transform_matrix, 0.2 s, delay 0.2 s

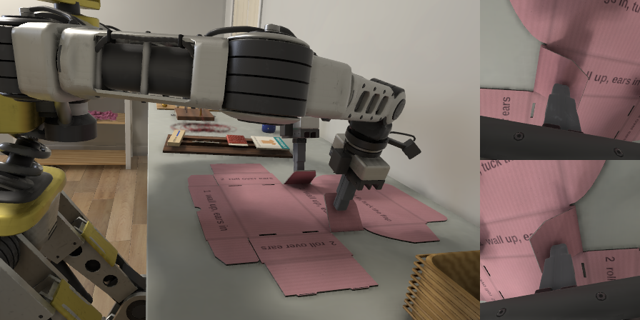R 541 -146 832, -2 26 -96, 8 -96 -26, 0. L 525 50 831, 2 -27 -96, 8 -96 27, 0. Base. Camera 215 -724 1098, 20 93 -30, 98 -18 8
right matrix: 0.997 0.077 -0.022 0.541 0.080 -0.961 0.264 -0.146 -0.001 -0.265 -0.964 0.832; gripper: 0.000
left matrix: 0.997 0.076 0.019 0.525 0.079 -0.960 -0.268 0.050 -0.002 0.269 -0.963 0.831; gripper: 0.000
base: 0.000 0.000 0.000

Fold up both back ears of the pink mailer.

right matrix: 0.997 0.078 -0.011 0.539 0.078 -0.982 0.173 -0.127 0.003 -0.173 -0.985 0.806
left matrix: 0.997 0.076 0.020 0.527 0.078 -0.981 -0.176 0.031 0.007 0.177 -0.984 0.806
